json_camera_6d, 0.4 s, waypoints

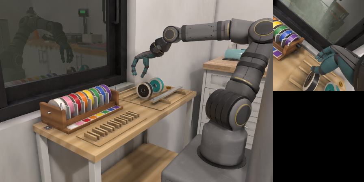R 9 -73 956, -22 95 23, -80 -31 52, 26, tips 12 20 104, 18 59 105, 4 59 106. Base. Camera 322, 2 -95 -30
{"arm": {"position": [0.009, -0.073, 0.956], "rotation": [-0.562, 0.075, -0.824, -0.798, -0.310, 0.516], "gripper": 0.026, "thumb": [0.012, 0.020, 0.104], "index": [0.018, 0.059, 0.105], "middle": [0.004, 0.059, 0.106]}, "base": [0.000, 0.000, 0.000]}

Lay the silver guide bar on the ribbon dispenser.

{"arm": {"position": [0.125, -0.071, 0.991], "rotation": [-0.576, 0.214, -0.789, -0.788, -0.405, 0.465], "gripper": 0.027, "thumb": [0.012, 0.020, 0.105], "index": [0.018, 0.059, 0.106], "middle": [0.004, 0.059, 0.106]}, "base": [0.000, 0.000, 0.000]}
